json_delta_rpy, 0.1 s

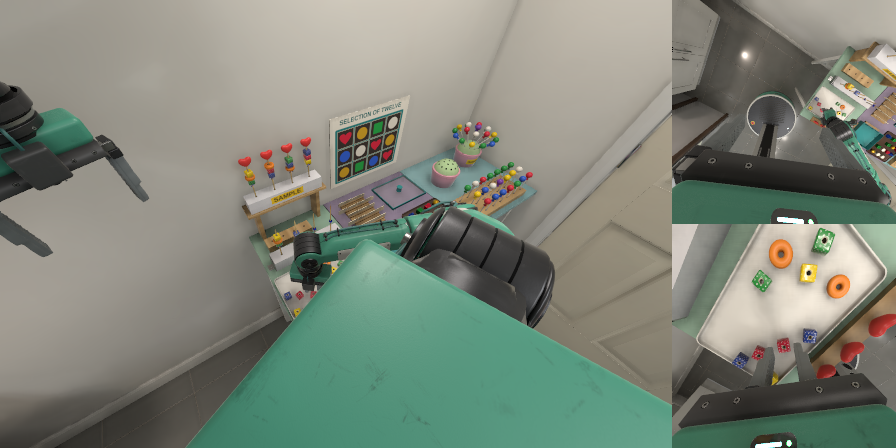R 375 -319 49, 0 0 -100, -88 -47 0, 29. L 498 -58 526, 0 0 -100, 0 -100 0, 110. Camera 101 -65 775, 39 -53 -75, -80 -59 0

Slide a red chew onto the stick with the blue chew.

{"right": {"position": {"x": -0.5, "y": 0.9, "z": -7.6}, "rotation": {"roll": 0.0, "pitch": 0.0, "yaw": -0.3}}}
